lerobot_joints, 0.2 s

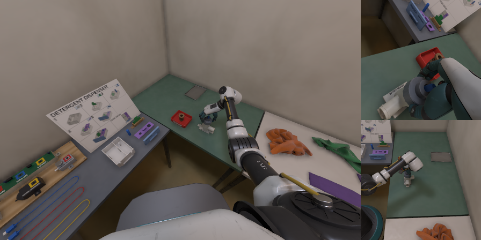R joints 39 19 63 51 -96 -76, 547 -288 96, 0 0 -100, 28 96 0, 49, tips 15 15 124, 23 80 125, 6 79 125, -10 40 63, -21 39 57. Torso joints 421. Base. Camera 72 -18 719, 63 -11 -77, -17 -98 0
{"j1.pos": 39.5, "j2.pos": 18.6, "j3.pos": 62.9, "j4.pos": 51.3, "j5.pos": -96.0, "j6.pos": -76.0, "grip.pos": 51, "thumb_x.pos": 14.8, "thumb_y.pos": 15.1, "thumb_z.pos": 124.2, "index_x.pos": 23.4, "index_y.pos": 79.6, "index_z.pos": 125.0, "middle_x.pos": 6.1, "middle_y.pos": 79.2, "middle_z.pos": 124.7, "ring_x.pos": -9.7, "ring_y.pos": 40.5, "ring_z.pos": 62.5, "little_x.pos": -20.9, "little_y.pos": 39.2, "little_z.pos": 56.9, "t1.pos": 420.9, "forward.pos": 0.0, "left.pos": 0.0, "turn_left.pos": 0.0}

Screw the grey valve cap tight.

{"j1.pos": 28.7, "j2.pos": 18.9, "j3.pos": 79.7, "j4.pos": 45.3, "j5.pos": -84.7, "j6.pos": -48.4, "grip.pos": 35, "thumb_x.pos": 16.2, "thumb_y.pos": 37.0, "thumb_z.pos": 120.3, "index_x.pos": 22.4, "index_y.pos": 67.8, "index_z.pos": 124.0, "middle_x.pos": 6.0, "middle_y.pos": 67.4, "middle_z.pos": 122.8, "ring_x.pos": -9.7, "ring_y.pos": 40.5, "ring_z.pos": 60.1, "little_x.pos": -20.0, "little_y.pos": 39.2, "little_z.pos": 54.3, "t1.pos": 420.9, "forward.pos": 0.0, "left.pos": 0.1, "turn_left.pos": 0.0}
